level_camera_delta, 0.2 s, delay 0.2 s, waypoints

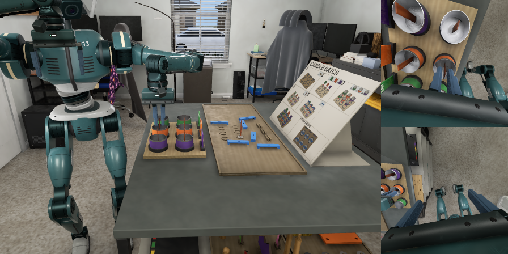R -395 155 813, 0 100 0, -95 0 -31, 110. L -113 356 908, 0 100 0, -100 0 -3, 13. Base. Camera 430, 0 38 92, 100 0 0

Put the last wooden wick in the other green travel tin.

R500500500 L500491500500500500500 B500500500
